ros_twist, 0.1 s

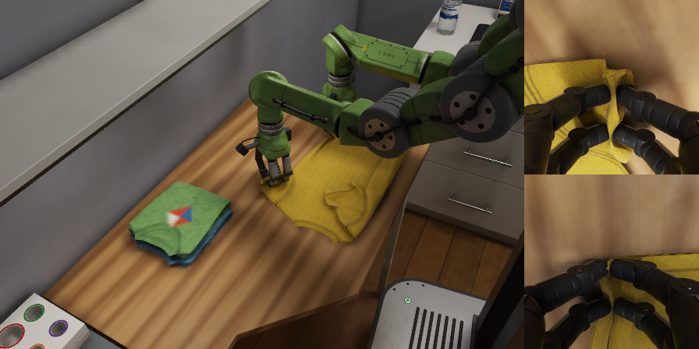R 445 -231 14, -4 1 -100, -99 13 4, 0, tips 18 -10 145, 18 6 144, -18 8 144, -18 -8 144. L 538 16 13, -2 2 -100, 76 -65 -3, 0, tips 18 9 144, 18 -8 143, -18 -7 144, -18 8 143. Base. Camera 209 790 802, 31 -67 -68, -92 -39 -4

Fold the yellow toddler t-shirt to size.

right_twist: {linear: {x: 0.000, y: 0.000, z: 0.000}, angular: {x: 0.00, y: 0.00, z: 0.00}}
right_gripper: {position: 0.000}
right_thumb: {thumb_x: 0.000, thumb_y: 0.075, thumb_z: -0.069}
right_index: {index_x: 0.000, index_y: -0.083, index_z: -0.100}
right_middle: {middle_x: 0.000, middle_y: -0.083, middle_z: -0.102}
right_ring: {ring_x: 0.000, ring_y: 0.081, ring_z: -0.102}
left_twist: {linear: {x: 0.000, y: 0.000, z: 0.000}, angular: {x: 0.00, y: 0.00, z: 0.00}}
left_gripper: {position: 0.000}
left_thumb: {thumb_x: 0.001, thumb_y: -0.020, thumb_z: -0.017}
left_index: {index_x: 0.000, index_y: 0.010, index_z: -0.020}
left_middle: {middle_x: 0.000, middle_y: 0.022, middle_z: -0.028}
left_ring: {ring_x: 0.000, ring_y: -0.023, ring_z: -0.022}
cmd_vel: {linear: {x: 0.000, y: 0.000}, angular: {z: 0.00}}
